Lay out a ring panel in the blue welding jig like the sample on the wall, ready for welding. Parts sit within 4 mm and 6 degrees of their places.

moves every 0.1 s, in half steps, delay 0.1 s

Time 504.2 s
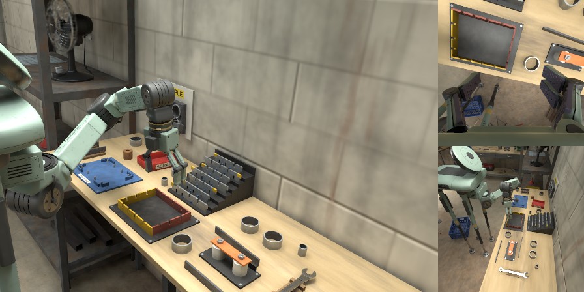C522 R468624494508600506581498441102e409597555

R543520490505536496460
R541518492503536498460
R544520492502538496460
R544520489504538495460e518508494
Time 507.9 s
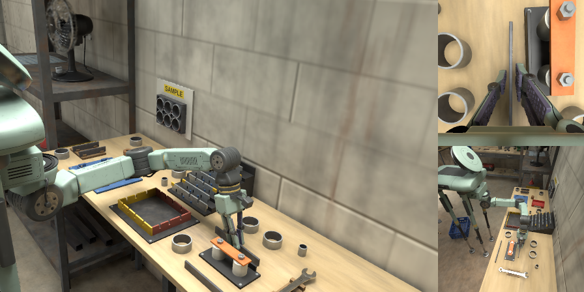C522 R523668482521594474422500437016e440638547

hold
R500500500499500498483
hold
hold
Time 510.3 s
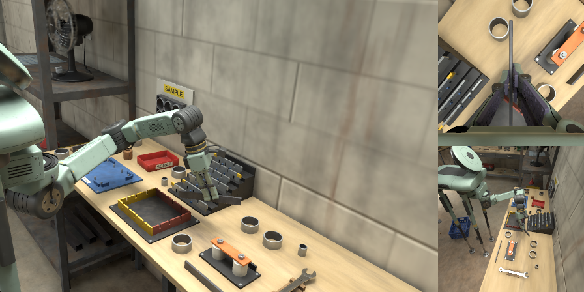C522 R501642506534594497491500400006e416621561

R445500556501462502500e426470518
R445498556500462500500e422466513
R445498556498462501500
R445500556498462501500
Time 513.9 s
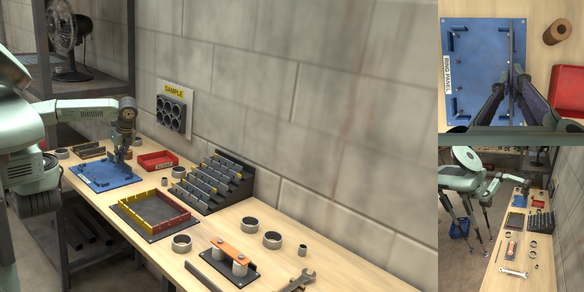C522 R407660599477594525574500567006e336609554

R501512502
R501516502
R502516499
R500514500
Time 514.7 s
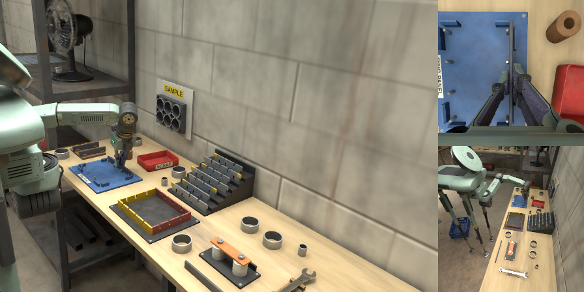C522 R408666599477594525574500567006e336611555

hold
R500502500498500501510
R500502500498500501509
R500502500499500498500
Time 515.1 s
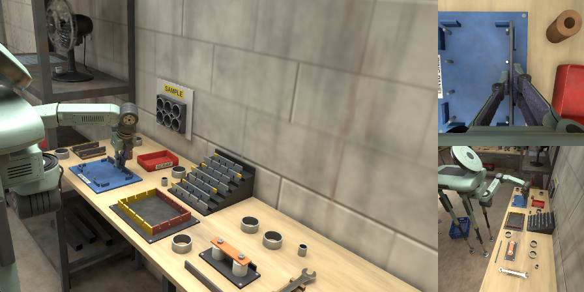C522 R408666599476594525574501567007e337611555

hold
hold
hold
hold
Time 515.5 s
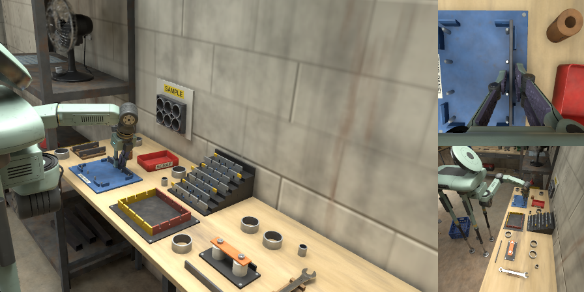C522 R408666599477594525574500567015e336612555

hold
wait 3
R500476500
R502450496500502500503
R508434487500514500503
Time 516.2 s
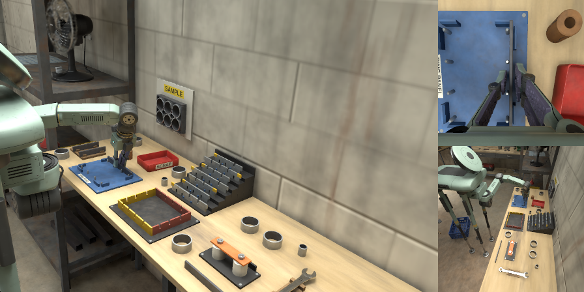C522 R408664599477594525574500567015e336611555

R515434474501528502503
R526442458501536502500
R534456445500538500500
R539472436500538500500
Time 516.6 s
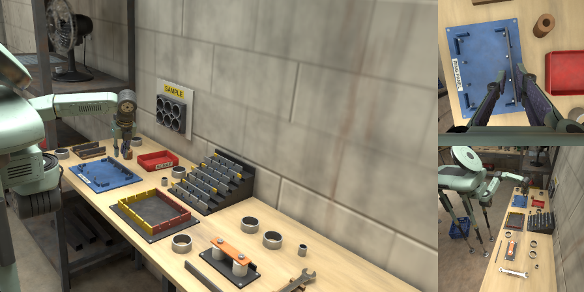C522 R411651594481594529584500554018e336605552

R543484430500538500500e505500504
R543494430498538501500e509506508
R544500429498540501500
R544502429500538500500
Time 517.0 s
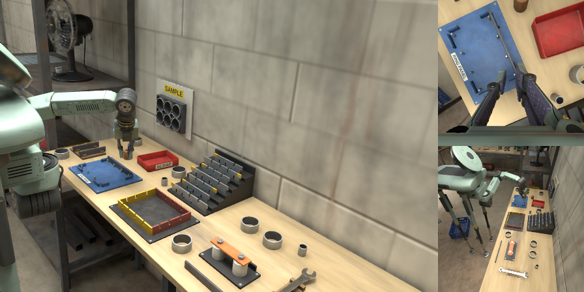C522 R420646579490594533596500527018e337604552

R544500429500538500500
R543500430500538500500
R543500428500540500500
R545502426500538500500
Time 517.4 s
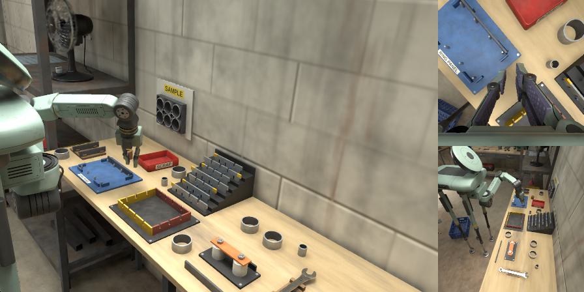C522 R429646564500593536600501499018e341604554

R546500428499538498500
R544500429499538498500e540506520
R543500430500538500500
R544502429500540500500
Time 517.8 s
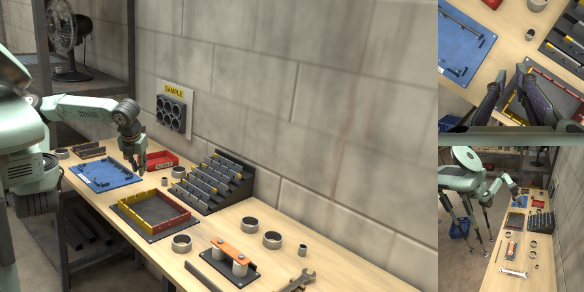C522 R439646549510593535596500471018e348603557

R543500430499538498500
R542500429499538498500
R544500429500538500500
R545500426500538500500
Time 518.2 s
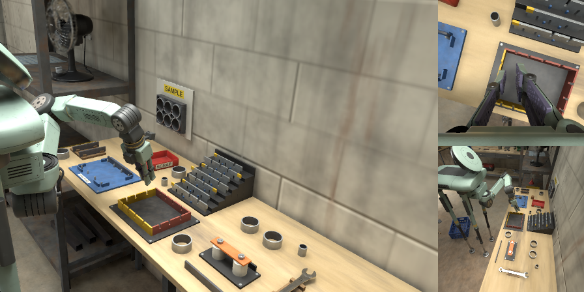C522 R448646533520593531583500445018e359602561

R543500428499538498500
R542500429499538498500e564504509
R543500430500540500500e572508509
R544500429500540500500e587524513
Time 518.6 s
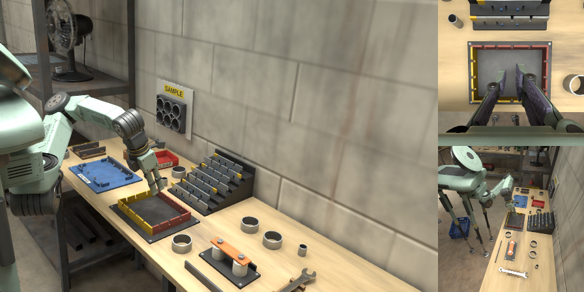C522 R457646518528593524564501423018e373601562

R543500428499538498500e590530510
R545502426499538498500e584518499
R543500428499538498500e573506490
R543498428499538498500e570502487
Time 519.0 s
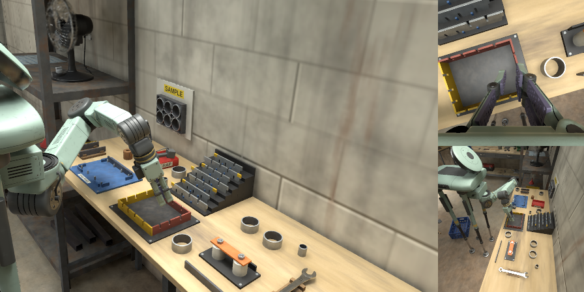C522 R467647502534593515540501408018e391605563

R542500429499538498500
R543500428499538498500
R542500429499538498500
R543500428499540498500
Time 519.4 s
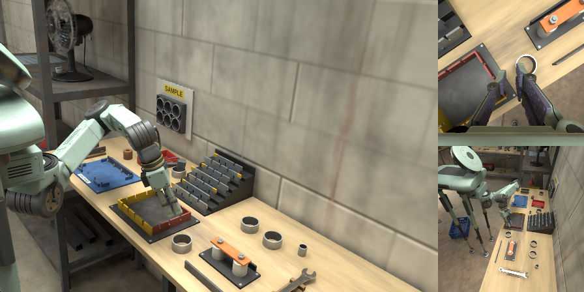C522 R476646486537593505512500401018e407605559

R542500429499538498500
R540500427499538498500
R542500426499540498500e568516467
R543500428499538498500e566518465
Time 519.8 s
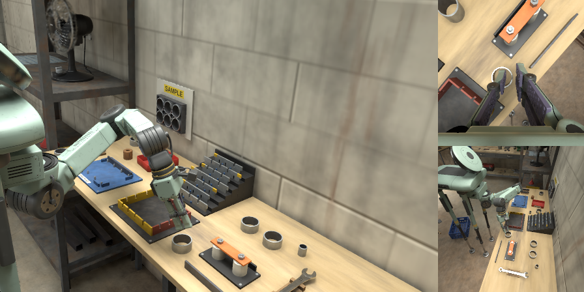C522 R485646471537593494483500401018e421606553

R543500428499538498500e564518462
R542504429499538498500
R540508430499538498500
R540518433499538498500
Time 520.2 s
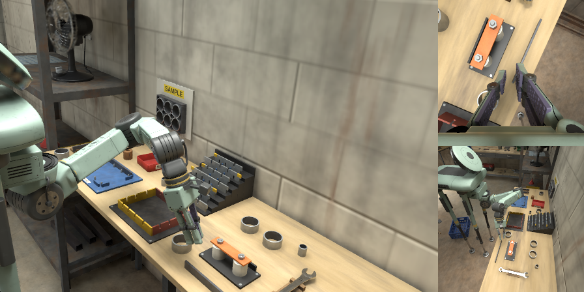C522 R494647455534593483456500410018e435610545

R536532438499538498500
R528550451499538498500
R518558467499534498500
R506538485499520498500
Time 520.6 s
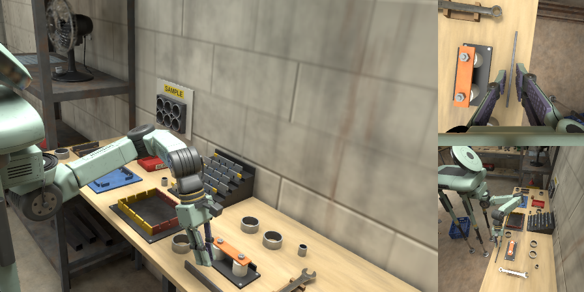C522 R502654442528592474432500426018e446616537

R502514496
hold
hold
R501514502500500500500
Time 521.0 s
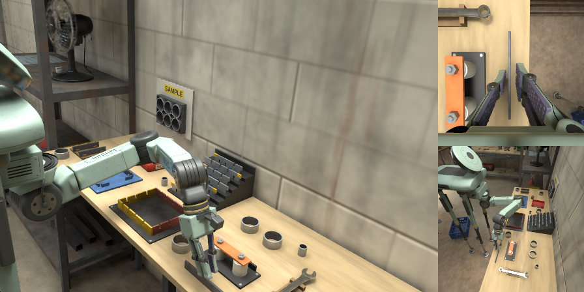C522 R503659440526592471426500433018e447620537

R503528500
R504534499
R504532499
R503526500
